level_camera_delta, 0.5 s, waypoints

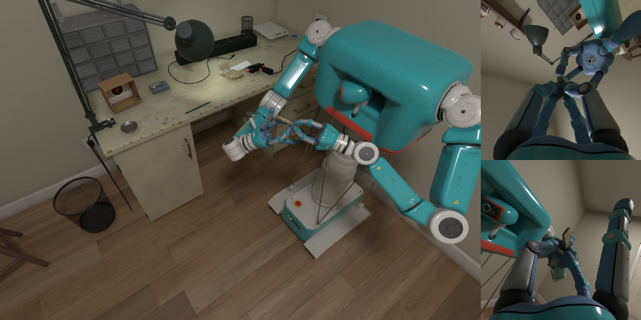R 156 558 606, 81 -58 -5, -1 8 -100, 13, tips 0 -13 123, 90 0 114, 0 13 123, -95 0 109. L 179 545 592, -90 -10 43, -4 99 14, 3, tips 0 8 122, 6 0 122, 0 -9 123, -5 0 123. Camera 1540, 0 77 64, 100 -1 0

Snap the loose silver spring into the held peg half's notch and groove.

R496500506500500500501t500500500i504500496m500500500r499500499 L500500500500500500497t498477483i471496475m496536467r535496466
